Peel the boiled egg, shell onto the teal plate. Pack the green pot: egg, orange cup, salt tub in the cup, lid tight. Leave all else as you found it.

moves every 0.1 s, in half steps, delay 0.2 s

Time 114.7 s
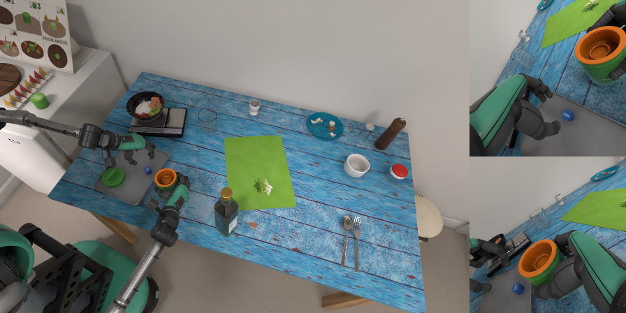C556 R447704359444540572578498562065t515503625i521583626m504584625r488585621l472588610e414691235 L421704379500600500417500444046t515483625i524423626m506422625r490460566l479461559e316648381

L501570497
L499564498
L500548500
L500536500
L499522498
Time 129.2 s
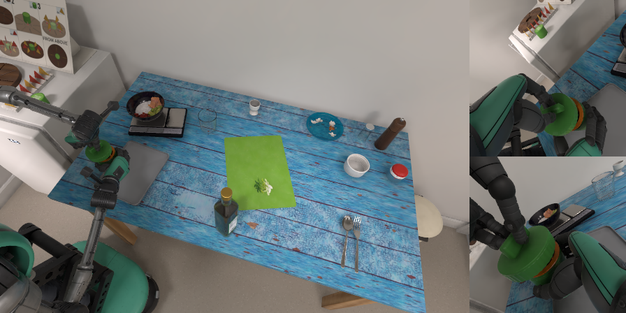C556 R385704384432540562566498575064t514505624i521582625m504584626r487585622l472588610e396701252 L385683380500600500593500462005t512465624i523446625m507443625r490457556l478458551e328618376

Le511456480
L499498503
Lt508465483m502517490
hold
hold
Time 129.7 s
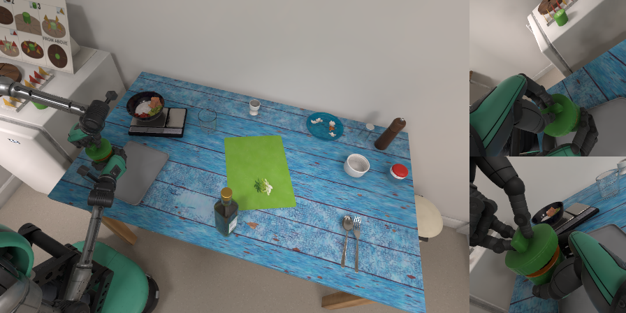C556 R385704384432540561566498575064t515504624i521582625m504584626r487585622l472588610e396701252 L384684382500600500597500477005t512465624i522446625m502444625r490457556l478458551e330610372

Lm498515493
L501498497
L501500497
Lm501517491
hold
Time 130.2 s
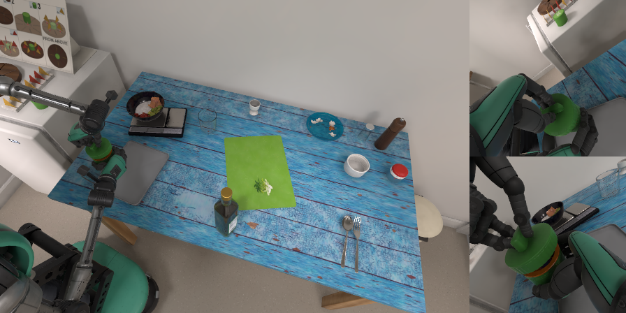C556 R385704384432540561566498575064t515504624i521582625m504584626r487585622l472588610e396701252 L384684382500600500597500477005t513465624i522446625m503444625r490457556l478458551e330610372

hold
L500504500498500504500t507465483i497520490m498515492
L499510503495500507500
L499512503497500506500e508524502
L501510502i498521490m503516491e501524506
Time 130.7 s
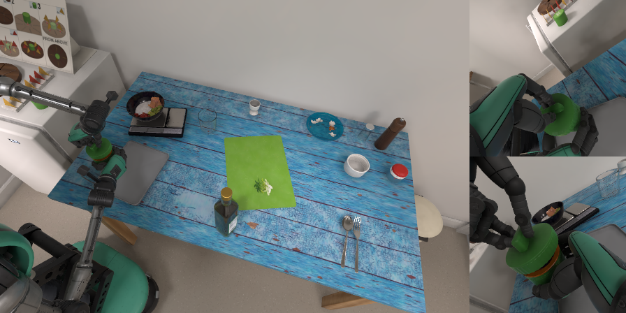C556 R385704384432540561566498575064t515504624i521582625m504584626r487585622l472588610e396701252 L384685382498600499597502477005t513465624i522445625m504444625r490457556l478458551e332611372

L500512500e499518505
R499496498 L500512500e500518504
L499512498e499518505
L500512500e499520505
L500514500e499520505
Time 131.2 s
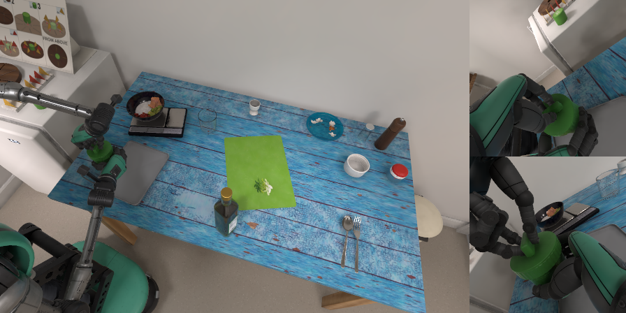C556 R385704384432540561566498575064t515504624i521582625m504584626r487585622l472588610e396701252 L384688382496600498597504477005t515466624i522445626m501446624r490457556l478458551e332617373

L500512500e496518505
R500496500 L500510500t504465483i496522489m504515491
hold
Li496523489m503514492
Lm500512494
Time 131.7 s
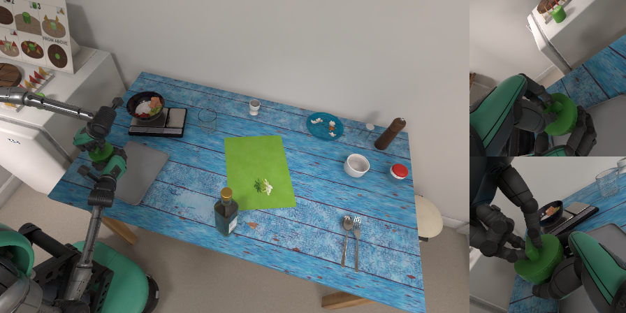C556 R385704384432540561566498575063t515505624i520583625m503584626r487585622l472588610e396701252 L385690382496600498597504477005t515466624i524445625m504446624r490457556l478458551e332620374

L498504501500508500500m501513493
L498504501500546500500t505464483i497521490m502515492e485500511
L501504502498586501500i497522489m500512493
L501504502497606502500m498510495
L501502502497610502500m496508496
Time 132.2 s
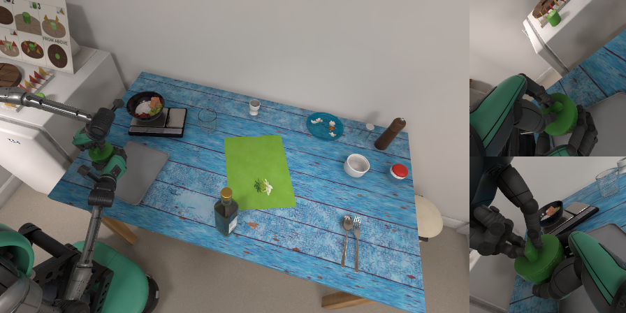C556 R385705384432540561566499575063t515505624i520583625m503584626r487585622l472588610e396702252 L384691382495600498589504455005t515466624i522446625m509446624r490457556l478458551e329619376

L503504501498612501500m497510495e442460520
L503504501498612501500
L502504499497612502500m499512493
Rt500537494m501486497 L500504500497612502500e412478520
L499504498497612502500
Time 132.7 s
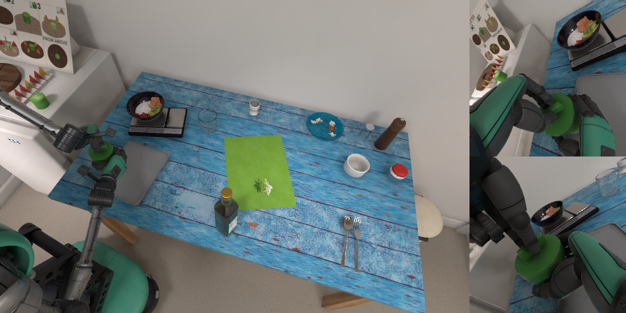C556 R385704384432540561566499575063t515505624i520583625m503584626r487585622l472588610e396702252 L385691382494600501510502400005t514466624i522446625m505445625r490457556l478458551e313610382

L499504498497612502500e404494514
L498504497498612501500e410500508
L498504497497608499500
L497504499497594499500e446498499
L498502501497578499500
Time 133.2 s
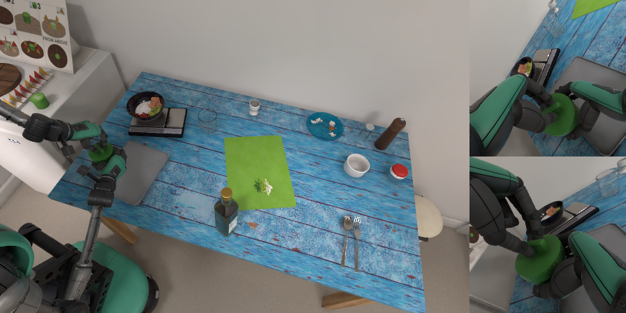C556 R385704384432540561566498575063t514505624i520582625m503584626r487585622l472588610e396702252 L386691382495600503420498440005t514466624i522446625m505446624r490457556l478458551e290608385

L497502499498568501500
L498504501498566501500
L499504503498566501500e478564515
L498504504497566499500
L495504503497570499500
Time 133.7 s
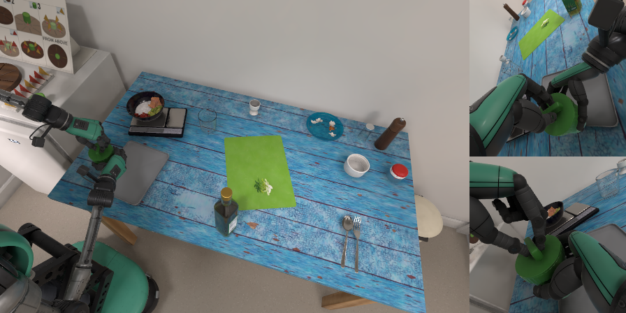C556 R385704384432540561566498575063t514505624i520583625m503584626r487585622l472588610e396701252 L386691381496600504400496505005t515466624i522446625m505446624r490457556l478458551e284613386

L497502499498580501500
L497504499498590501500
L498504501497600502500
Rt503537495 L498504501497608502500e586532497
L498504501496610500500
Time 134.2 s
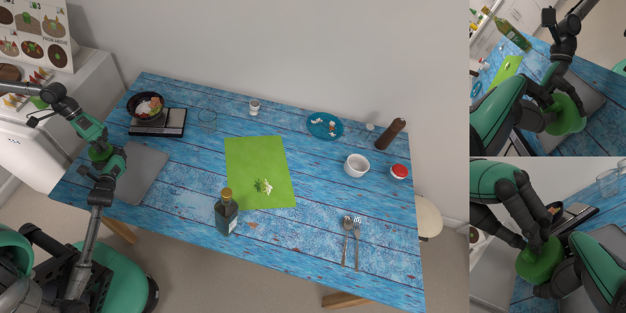C556 R385704384432540561566498575063t514505624i520583625m503584626r487585622l472588610e396702252 L385691381499600503429497570005t515466624i523445626m505446624r490457556l478458551e292629388

L498504501497610502500e605512481
L496504500497612502500
L497504502498612501500e601498467
L498504501498612501500
L498502501499612503500
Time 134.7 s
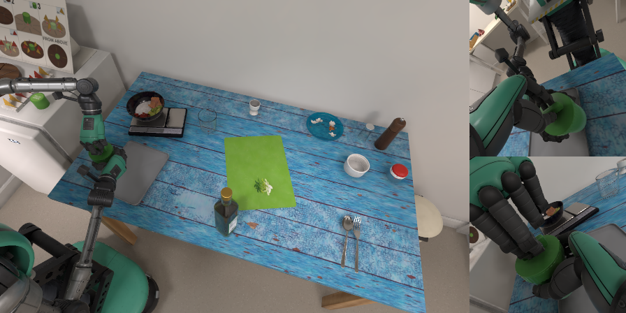C556 R385704384432540561566498575063t515505624i520583625m503584626r487585622l472588610e396702252 L385691381500600499522501598005t514466624i523445626m505445624r490457556l478458551e318632382

L498504501499612503500e560484468
L499502503499606503500e545468474
L499502503499570503500i496523488m500511494
L498502501499528503500
hold
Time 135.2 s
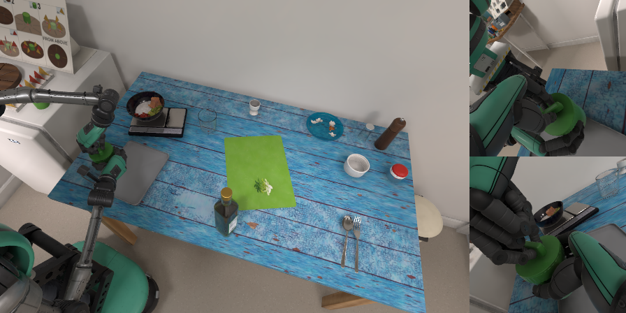C556 R385704384432540561566498575063t515505624i520582625m503584626r487585622l472588610e396701252 L384691381498600498593503537005t514466624i522445626m505445624r490457556l478458551e331627375

L501504502500502500500
hold
hold
Lt503471488i496519491m500509496
Lt501488496i499507497m500504498
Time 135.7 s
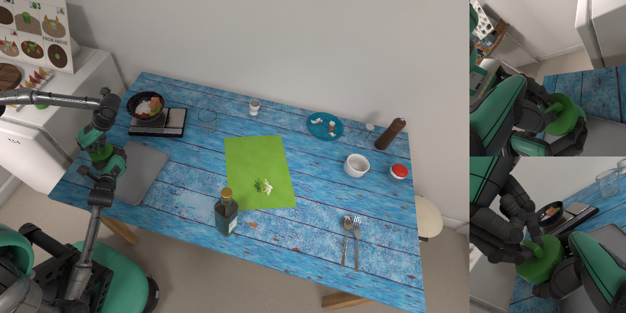C556 R385704384432540561566498575063t515505624i520583625m503584626r487585622l472588610e396701252 L384691381497600498595503532005t514466624i523446625m506445625r490457556l478458551e332627375

L498502501t500501500i499499500m499500500
Lt500501500i499498500m499499500
Lt500501500i499498500m500498500
Lt501501500i500498500m500498500
Rt501538494i500477496r500495499 Lt501504500i500494500m500495500r500501501l500500501
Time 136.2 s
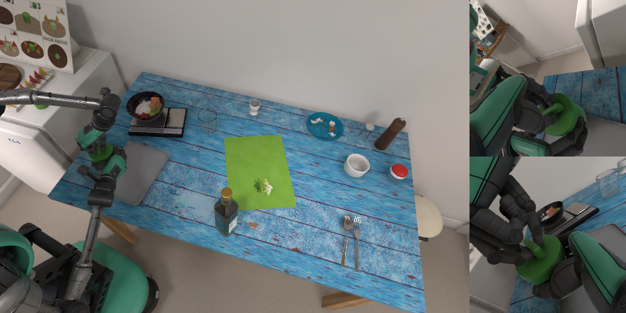C556 R385704384432540561566498575063t515505624i520582625m504584626r487585622l472588610e396701252 L384691381497600498595503532010t513469625i523444625m505443625r490457556l478458551e331627375

Lt502509500i500486500m500490500r500502504l501501504
Lt502515499i500483499m501485500r500501503l500501503
Lt502517499i500478499m501487500r500502506l501502505
Lt501509499i500483498r500500504l500500503
Lt500500501i501496500r500500504l500499503
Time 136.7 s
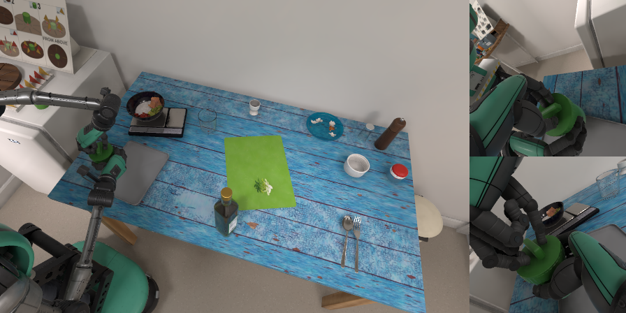C556 R385704384432540561566498575063t515505624i521582625m504584626r487585621l472588610e396701252 L384691382497600498595503532035t515480624i523429625m506430625r490458559l478460554e331627375

Lt499496501i501505501m500499500r500500502l500500502
L500496500r500500502
L500492500i500504501e502490499
L500488500t500495500i500500501m500501500r500501502l501501501e503484498
L501484497500498500500t500499500i500501500m500499500r500501501e499484498
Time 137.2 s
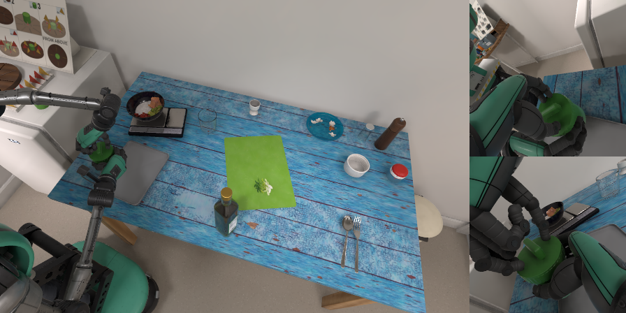C556 R385704384432540561566498575063t515505624i521582625m504584626r487585621l472588610e396701252 L384691382497600498595503532044t515483625i524423625m506425625r490459564l478460558e332627375

L501480497500478500500e494490501
L501480497502454499500t500502500m500499500l500500501e488498507
L500486500502426496500e473504518
L499494498503402498500e453506527
L501498497503388498500
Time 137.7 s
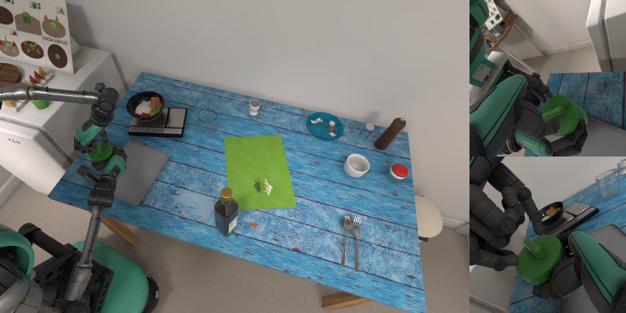C556 R385704384432540561566498575063t515505624i521582625m504584626r487585621l472588610e396701252 L385686381498600499585502553042t515482625i524425625m506424625r490460566l479461559e329625376

L501498497502386496500e416502539
L501496497504386495500
L501498497504386495500e395486530
L502498499502386496500
L502498499502386496500e398470510
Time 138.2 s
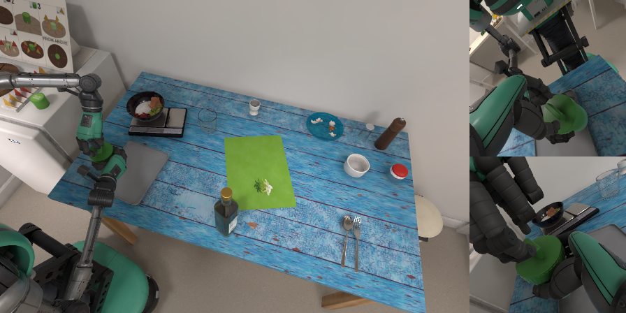C556 R385704384432540561566498575063t515505624i521582625m504584626r487585621l472588610e396701252 L385686381499600503498497600043t515482625i524425625m506424625r490460566l479461560e307624386

L502498499504386495500
L502498499504388495500e426444492
L503498498504404495500
L503498498504420495500e483420478
L502500499502428496500
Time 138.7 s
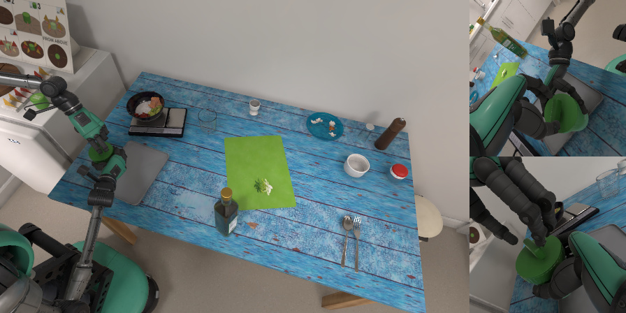C556 R385704384432540561566498575063t515505624i521582625m504584626r487585621l472588610e396701252 L386686381496600505413494548043t515482625i524425625m506424625r490460566l479461560e287612386

L501500497501436497500e534392455
L501500497502444499500
L500498500502450499500e560410440
L500498500502450499500e537454465
L500500500500444500500e509500499
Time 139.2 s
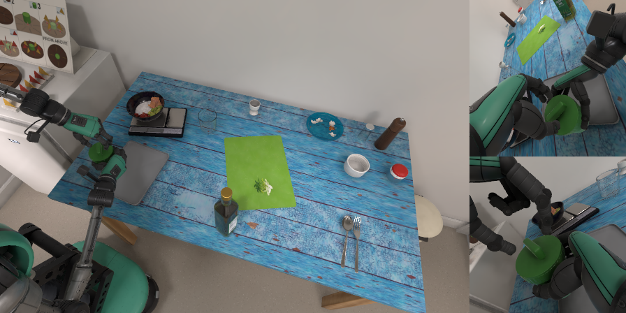C556 R385704384432540561566498575063t515505624i521582625m504584626r487585621l472588610e396701252 L386686381495600506401496490043t515482625i524425625m506424625r490460566l479461560e296586373

L501500502502424499500e496544533
L500500504505402497500e516550532
L501496506505390497500
L501498502505386497500e579522496
L500498500506384499500e574558513
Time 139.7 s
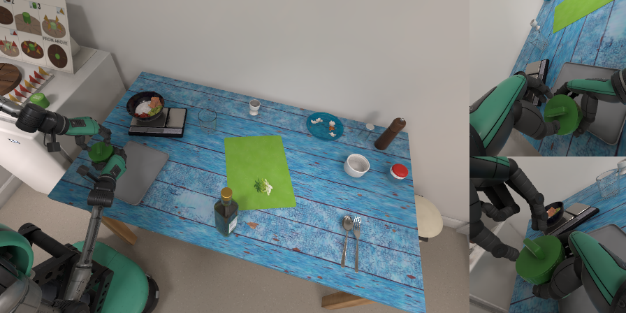C556 R385704384432540561566498575063t515505624i521582625m504584626r487585621l472588610e396701252 L385686382493600504430498428043t515482625i524425625m506424625r490460566l479461560e302592376

L497500499504384500500e572578516
L494502501502386499500
L495502499502386499500
L495502496502386499500e570530478
L497500495503386498500
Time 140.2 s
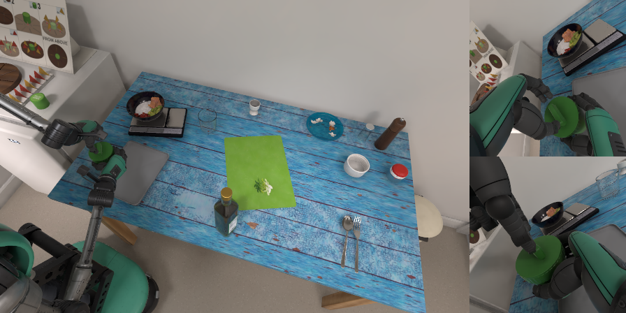C556 R385704384432540561566498575063t515505624i521582625m504584626r487585621l472588610e396701252 L385686383493600500529502404043t515482625i524425625m506424625r490460566l479461560e321606377

L500498496503386498500e543564494
L498502497502394499500e525578504
L496502500501434502500
hold
L499500498500496500500
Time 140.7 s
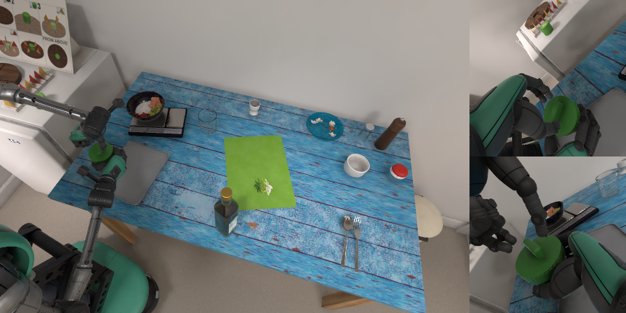C556 R385704384432540561566498575063t515505624i521582625m504584626r487585621l472588610e396702252 L385686382495600498596504473043t515482625i524425625m506424625r490460566l479461560e331619374

hold
hold
Rt503538495
hold
L498498501
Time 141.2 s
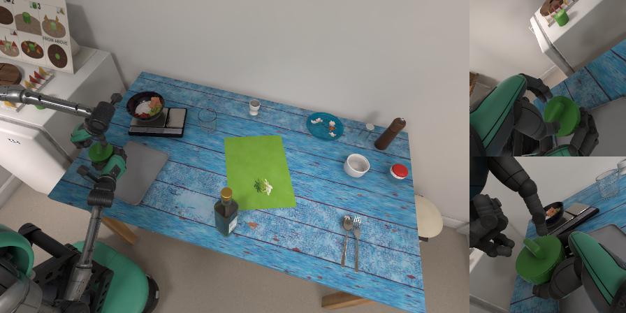C556 R385704384432540561566498575063t515505624i521582625m504584626r487585621l472588610e396701252 L385686382495600497597505477043t515482625i524425625m506424625r490460566l479461560e331620374

hold
hold
L501500502
hold
hold
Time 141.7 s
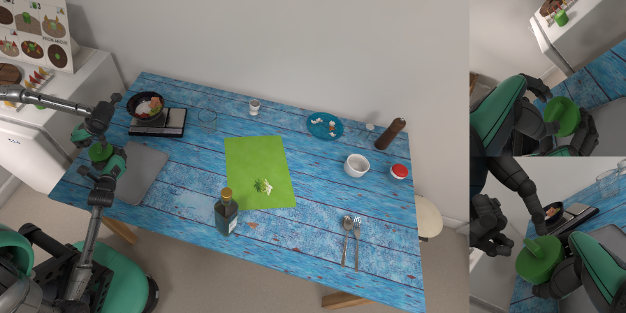C556 R385704384432540561566498575063t516505624i521582625m504584626r487584621l472588610e396701252 L385686382495600497597504477043t515482625i524425625m506424625r490460566l479461560e331620374

L504508491505502501500t500495500i500504500m500505500e515482487
Rt501538494m501486497r500495500 L506516487511502503500e529468474
L505518493509500504500t500495500i500504500m500505500e524478477
L501518497t500495500i500504500m500505500
L498510501t500495500i500504500m500504500
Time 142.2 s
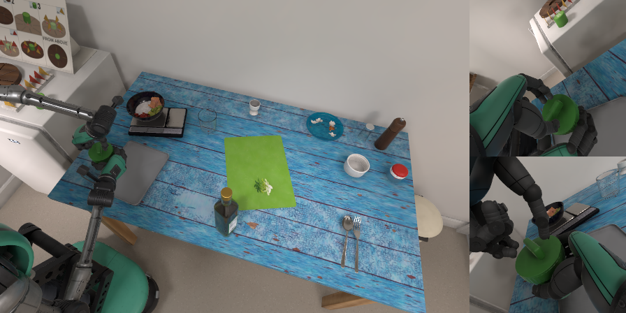C556 R385704384432540561566498575063t515505624i521582625m504584626r487584621l472588610e396701252 L385688381493600503597507476035t515478625i524428625m506428625r490460566l479461560e335616371

L498504501500502500500t500495500i500504500m500505500e498508504
L500500500500504500500t500495500i500504500m500505500e494510506
L499500498500506500500t500495500i500504500m500505500e493514508
L500498500500508500500t500495500i500504500m500505500e491510508
L500498500500512500500t500495500i500499500m500505500e492508507
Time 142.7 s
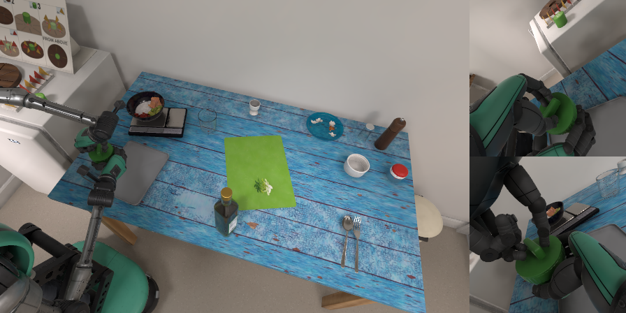C556 R385704384432540561566498575063t515505624i521582625m504584626r487584621l472588610e396701252 L385690381493600503596508475021t515471625i524434625m506436625r490460566l479461560e335618372

L500500500498526501500t500500499m500505500e487508510
L500500500497544502500m500505500e478516517
L500500500495572503500m500505500
L500500500495598503500t498500500m500505500
Rt499538494 L500498500495610503500t498500500m500505500
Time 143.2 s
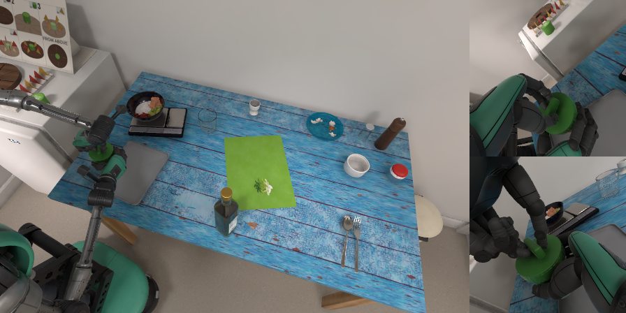C556 R385704384432540561566498575063t516505624i521582625m504584626r487584621l472588610e396701252 L385690381493600503586508450017t517470624i524432625m506444625r490460566l479461560e330620375

L499498498493612504500t499493498i500504499m500502498l500500499
L499500498491612505500t500479493i499510497m499507495r500500498l500500498
L500500500493612504500t501467486i498516495m499512492r500500497l501500497e414470524
L500498500493612504500t501466484i498518494m499513492r500500497
L499498498493614504500t501468485i498518494m499514492r500500497l501499497e400484518
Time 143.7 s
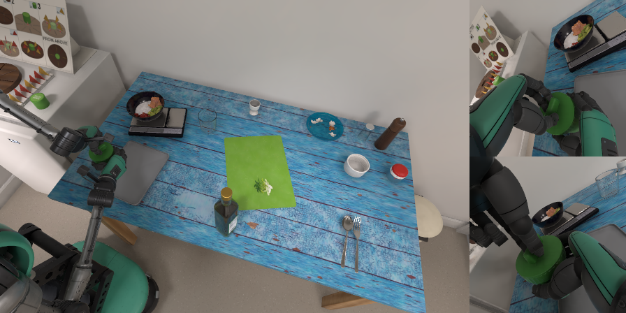C556 R385704384432540561566498575063t516505624i521582625m504584626r487584621l472588610e396701252 L385691381493600503501503400012t518468624i523433625m506448624r490460565l478461558e312611382

L499500498490614503500m498514492r500500497
L499498498490610503500t500469485i498518494m500514492r500500497l500500498e412498504
L500498500492598502500i498519494m501513493r500500497l500500498
L500498500494586501500
L502498499495578503500r500499498l500499498
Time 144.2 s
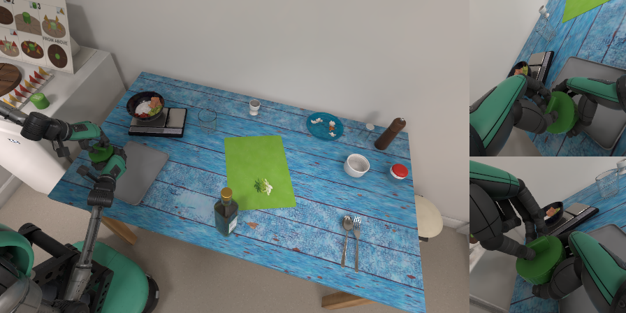C556 R385704384432540561566498575063t515505624i521582625m504583625r487584621l472588610e396701252 L385691381492600504415495448008t519465623i523434625m504449624r490460560l479460555e289609385

L500498500495574503500
L501498502493570504500t499469485r499499498l500499498
L500498500493572504500e496574514
L500498500495582503500t498472487i499517494m500512493r500499499l500499499e504608514
L498500501493592504500t498469485i499518493m500513492r500498499
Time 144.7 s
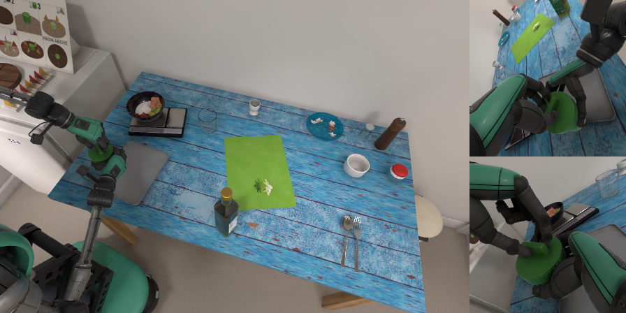C556 R385704384432540562566498575063t515505624i521582625m504583625r487584621l472588610e396701252 L385691381493600504401492515008t519466623i522435625m505449624r490459557l478459552e285618387

L497500499493602504500t496476490i499513496m500510495l500499499
L498500497494610506500t494474489m498511494
L499500498492614507500t495471487i498513496m498512493
L499500498492614507500t495467484i498515495m498514492e614504481
L499500498494614506500t495472487i499513495m499512493e613488472
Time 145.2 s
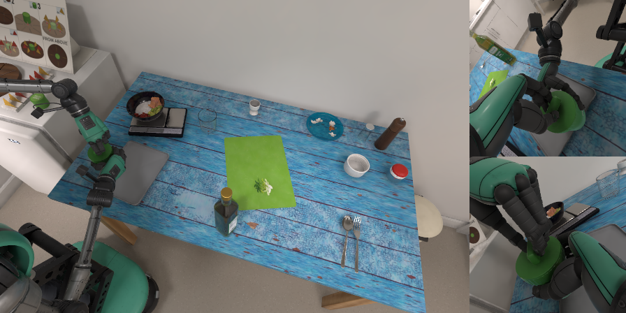C556 R384704384432540561566498575063t515504624i521581625m504583625r487584621l472588610e395701252 L385691381494600504452494587008t520466624i523436625m507448624r490457556l478458550e302635387

L498498501495614507500t497470486i499515495m500514492
L498498501495614507500t499469485m501515491e600492457
L499500498496614505500
L500498500496614505500t499469485e567466459
L498498501494612506500e553448465
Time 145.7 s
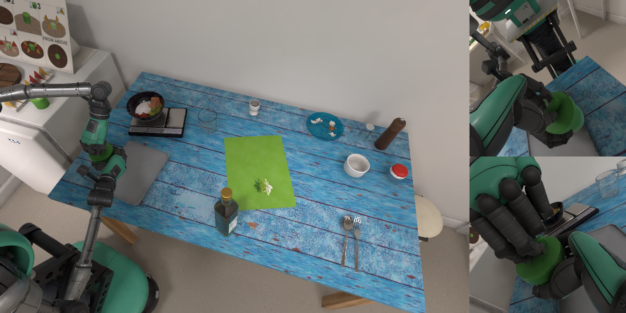C556 R385704384432540561566498575063t515504624i521582625m504583625r487584621l472588610e396702252 L385691381494600503552501585007t517465623i523437625m505448625r490457556l478458550e328633377

L497498502496584505500
L499500503499538503500
L500498504503510501500
hold
Lt498470486i498513495m498515491
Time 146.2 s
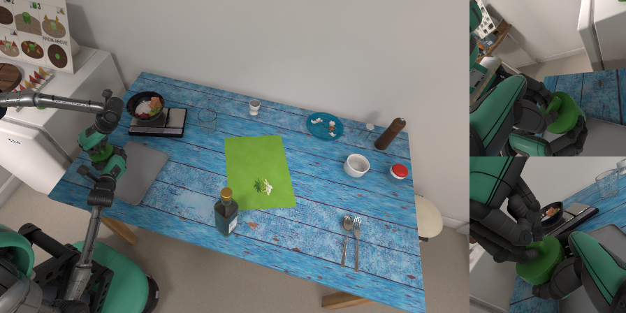C556 R385704384432540561566498575063t516505624i521582625m504583625r487584621l472588610e396702252 L385691381493600502595506532007t519465623i524438625m507448625r490457556l478458550e335626372

L499498503503482498500t497485495i499506498m499507496
L499498503505456497500t500501500i501500500m501500500
L499498503505438497500i500499500m501499500e484506512
L499494503505434497500t501502500i500498500m500499500
L499490503503450498500t501502500i500497500m500500499
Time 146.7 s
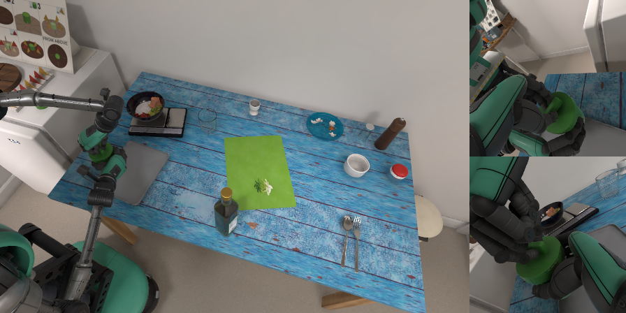C556 R385704384432540561566498575063t515505624i521582625m504583625r487584621l472588610e396702252 L385691381493600503587505550010t517467624i524438625m507445625r490457556l478458550e334627373

L500488500501474497500t501503500i500496500m500499499
Rt498538494r501495500 Lt499509500i500490500m500488498r500501502l500501501
L502496499t498514501i500485501m499483498r500502506l501502505
L502498499500500500500t497517501i500482501m498476499r500501505l501502507
Rt502538495 Lt498518500i500482500m499480500r500501503l500501504
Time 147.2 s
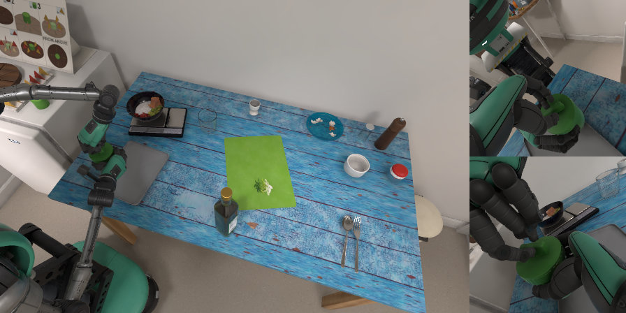C556 R385704384432540561566498575063t513505624i521582625m504583625r487585621l472588610e396702252 L385689381493600503569502573025t518473624i524429625m507436625r490458557l478458551e331627376

L499500498t498518500i500483500m500483501r500502503l500500503
Rt504538495 Lt499517500i500488500m500485501r500502504
Lt500515500i500490500m500484500r500501503
Lt500514499i500490499m500486500l500500501
Lr500499501
